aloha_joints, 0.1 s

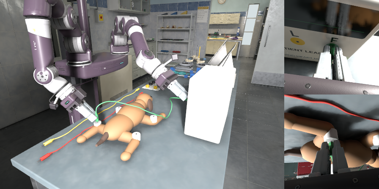R joints 64 47 4 125 -97 -41 6, 327 -405 929, 57 31 -76, -48 87 -1, 11. L joints -45 59 23 44 102 -33 102, 626 -202 998, 81 -5 -58, -6 -100 0, 11. Torso joints 760. Base. Camera 773 -854 1257, -43 83 -36, 89 46 0
[-0.777, 1.022, 0.395, 0.769, 1.787, -0.575, 1.782, 0.11, 1.118, 0.816, 0.069, 2.180, -1.700, -0.718, 0.100, 0.11, 0.760, 0.000, 0.000, 0.000]

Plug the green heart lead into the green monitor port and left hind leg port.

[-0.777, 1.021, 0.398, 0.767, 1.780, -0.573, 1.788, 0.00, 1.113, 0.818, 0.072, 2.179, -1.692, -0.709, 0.095, 0.27, 0.760, 0.000, 0.000, 0.000]
